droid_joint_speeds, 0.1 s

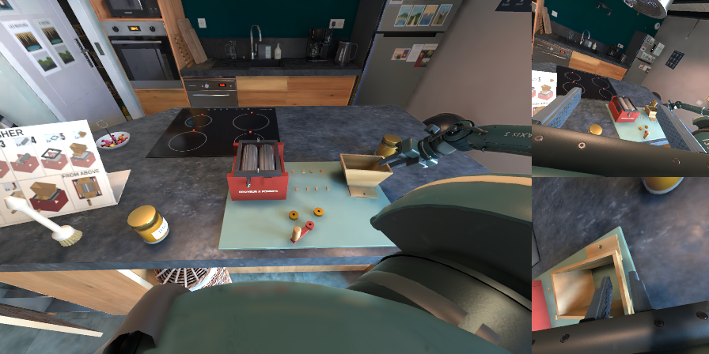R joints 56 110 -85 87 -47 37 -6, 330 -649 88, 56 6 -83, -51 -76 -40, 25. L joints 19 61 48 106 -53 86 -8, 342 390 476, 58 -81 -7, -78 -58 22, 110. Torso joints 495. Base. Head -28 44. Camera 102 -39 496, 63 -34 -70, -47 -88 0

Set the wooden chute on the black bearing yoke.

[-0.01, -0.03, 0.00, -0.02, -0.01, 0.00, 0.01, 0.77, 0.00, 0.00, -0.01, 0.00, 0.00, -0.01, 0.00, 0.00, 0.000, 0.000, 0.000, 0.00, 0.00, 0.00]
